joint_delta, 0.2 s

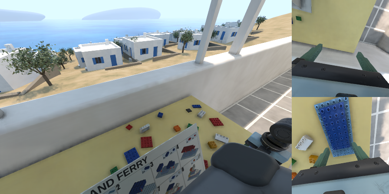R joints 120 133 -115 124 77 -70 -96, 149 -572 57, 1 1 -100, -100 1 -1, 71. L joints 144 61 -84 99 107 -114 42, 463 367 399, 1 0 -100, 0 100 0, 110. Torso joints 379. Base. Head -31 37. Camera 199 -45 576, 69 -41 -60, -51 -86 0

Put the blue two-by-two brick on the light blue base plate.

R513459525512512464529474 L498499499500499502500500 T501 B500500500 E500500
